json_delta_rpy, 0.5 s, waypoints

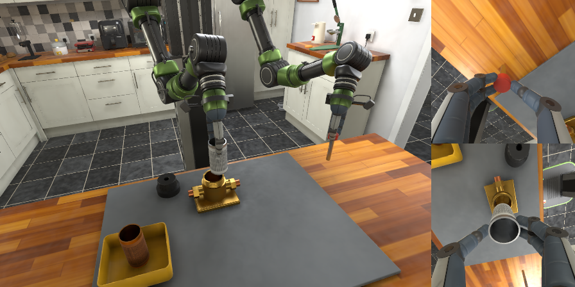R 654 -119 209, -3 1 -100, -98 18 3, 42, tips 0 -29 144, 12 29 146, -12 30 146. L 646 280 144, -3 4 -100, 65 -76 -5, 19, tips 0 19 145, 12 -17 146, -12 -17 146. Base. Camera 1186 -278 551, -82 24 -53, 31 95 -5

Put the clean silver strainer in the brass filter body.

{"right": {"position": {"x": -6.4, "y": -16.3, "z": -6.8}, "rotation": {"roll": -0.2, "pitch": 0.5, "yaw": -1.0}, "grip": 0.21, "thumb": {"thumb_x": 0.0, "thumb_y": 15.3, "thumb_z": -4.2}, "index": {"index_x": 0.0, "index_y": -13.0, "index_z": -3.0}, "middle": {"middle_x": 0.0, "middle_y": -13.0, "middle_z": -3.0}}, "left": {"position": {"x": 0.0, "y": 0.1, "z": 0.3}, "grip": 0.04, "thumb": {"thumb_x": 0.0, "thumb_y": -23.5, "thumb_z": -10.7}, "index": {"index_x": 0.0, "index_y": 18.3, "index_z": -7.2}, "middle": {"middle_x": 0.0, "middle_y": 18.5, "middle_z": -7.3}}, "base": {"forward": -0.2, "left": 0.0, "turn_left": 0.0}}
